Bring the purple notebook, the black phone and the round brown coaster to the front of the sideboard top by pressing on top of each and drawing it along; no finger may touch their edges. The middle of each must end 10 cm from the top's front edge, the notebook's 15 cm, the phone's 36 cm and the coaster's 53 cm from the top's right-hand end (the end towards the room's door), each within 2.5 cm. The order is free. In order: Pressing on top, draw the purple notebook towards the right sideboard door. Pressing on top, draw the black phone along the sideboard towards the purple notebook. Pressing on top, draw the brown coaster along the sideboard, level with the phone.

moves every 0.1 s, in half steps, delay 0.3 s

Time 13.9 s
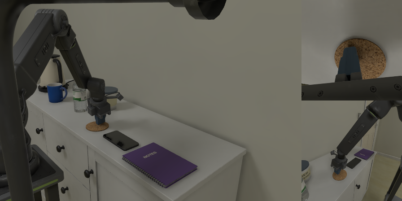C518 R445611504498596528570521432000

R496406479500500500540
R492406466500500500540
R490408454500500500540
R490418445500500500540
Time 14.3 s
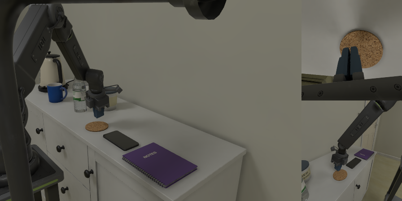C518 R444598502498596527570521432011

R490438452498500500540
R492458464498500500540
R495480481500500502540
R499494494500500502534
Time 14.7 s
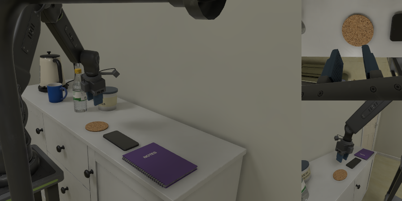C518 R442578491498596527570521432052

hold
hold
R500500500
hold
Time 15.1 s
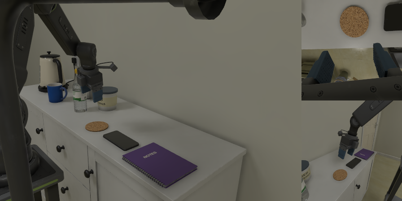C518 R441575488497596527570521432083

hold
hold
hold
hold
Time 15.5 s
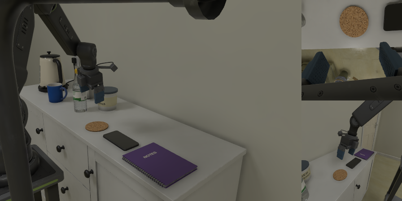C518 R441575488497596527570521432094

hold
hold
hold
hold
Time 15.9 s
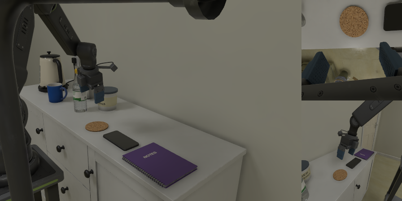C518 R441575488497596527570521432094

hold
hold
hold
hold
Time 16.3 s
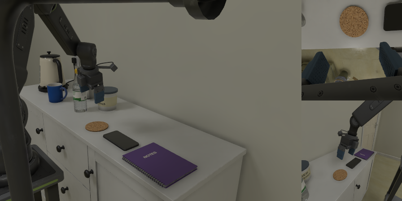C518 R441575488497596527570521432094

done
